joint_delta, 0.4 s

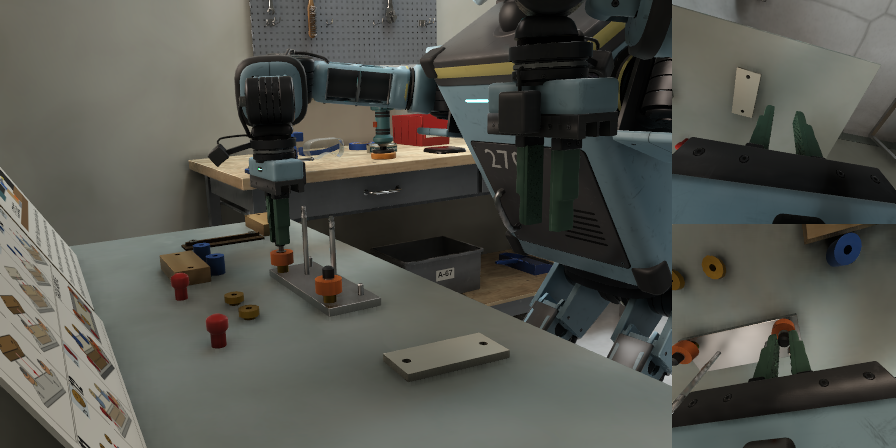R joints 129 26 -101 95 98 -83 68, 526 -102 71, 0 0 -100, 0 -100 0, 15. L joints 141 71 -95 114 -78 100 44, 442 368 168, 0 0 -100, 0 100 0, 27. Torso joints 361. Base. Camera 864 785 290, -43 -88 -21, -89 45 -5

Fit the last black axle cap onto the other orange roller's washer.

R490499496501490508502485
